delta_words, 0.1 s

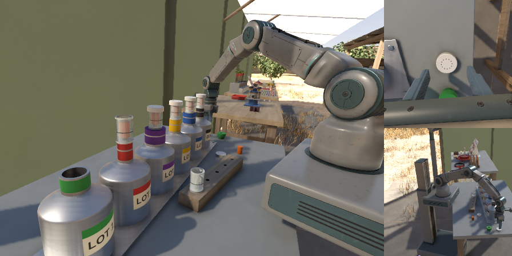R 101 283 1057, 0 100 1, 35 -1 94, 63. Base. Camera 338, 2 27 96, 100 -6 0

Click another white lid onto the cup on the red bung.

R left 2 down 11
